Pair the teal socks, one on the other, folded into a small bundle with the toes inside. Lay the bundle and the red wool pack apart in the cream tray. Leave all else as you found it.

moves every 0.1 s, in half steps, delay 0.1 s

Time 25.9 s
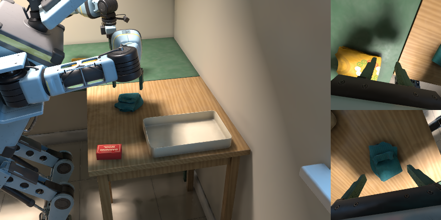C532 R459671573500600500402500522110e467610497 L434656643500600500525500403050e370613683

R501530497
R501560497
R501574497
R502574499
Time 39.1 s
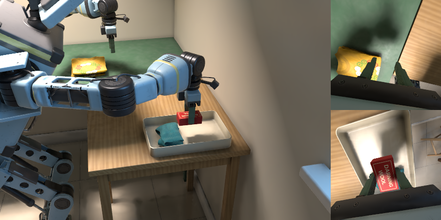C532 R524669509499600500518500402049e467616455 L434656643500600500525500403050e370612683

R569500522499496498500
R560504518499496498500
R543520514
R524532509
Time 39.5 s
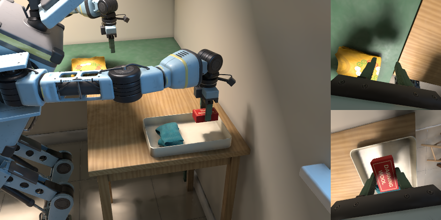C532 R538671514499600500521500402049e470617476 L434656643500600500525500403050e370612683

R510524501
R504508500501500497500
hold
hold
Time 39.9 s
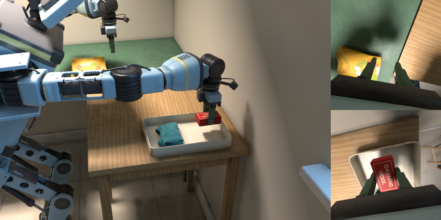C532 R540675514500600500521500402049e470619482 L434656643500600500525500403050e370612683

R497520499
R497540499
R497550499
R498544501
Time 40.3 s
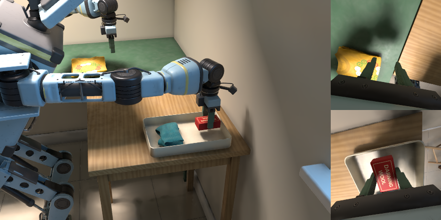C532 R539681514500600500521500402049e470622481 L434656643500600500525500403050e370612683

R497536499
R498526501
R500514500
hold
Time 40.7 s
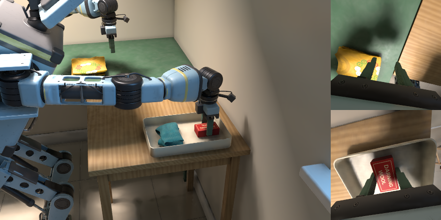C532 R539688514500600500521500402049e470626481 L434656643500600500525500403050e370612683

hold
R500498500500500500526
R500492500
R500466500
R497438499
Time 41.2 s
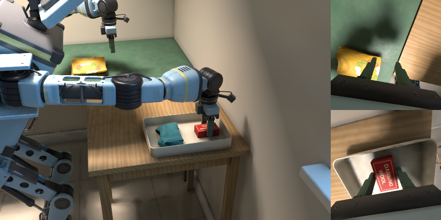C532 R539687514500600500521500402064e470626481 L434656643500600500525500403050e370612683

R489414497
R478404494
R457414490e496448438
R437432484 Le502502499
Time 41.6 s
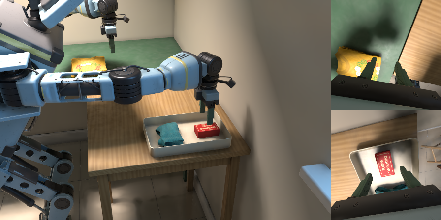C532 R537670514501600500521500402075e470617475 L434656643500600500525500403050e370612683

R431444481
R434448483501500502500
R445468486
R460474491
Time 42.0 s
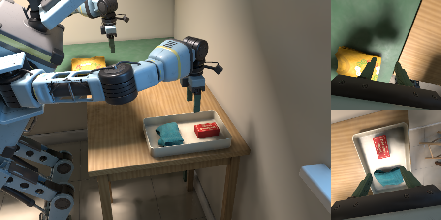C532 R523656510501600500522500402075e467608458 L434656643500600500525500403050e370612683

R477486497
R493496500
hold
hold
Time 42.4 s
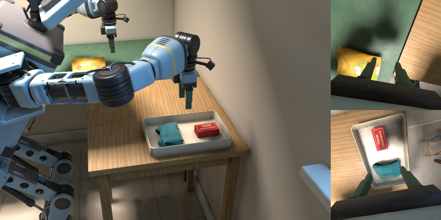C532 R517653509500600500522500402075e465607453 L434656643500600500525500403050e370612683

hold
hold
hold
hold
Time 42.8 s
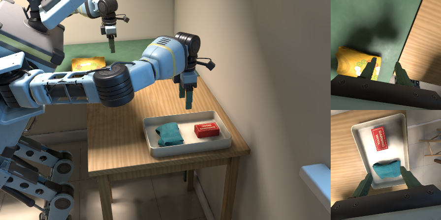C532 R517653509500600500522500402075e465607454 L434656643500600500525500403050e370612683

hold
hold
hold
hold
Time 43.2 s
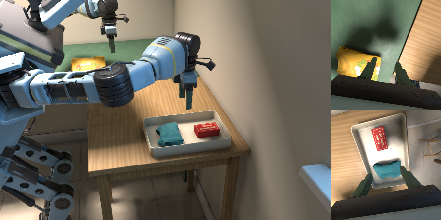C532 R517653509500600500522500402075e465607454 L434656643500600500525500403050e370612683

done
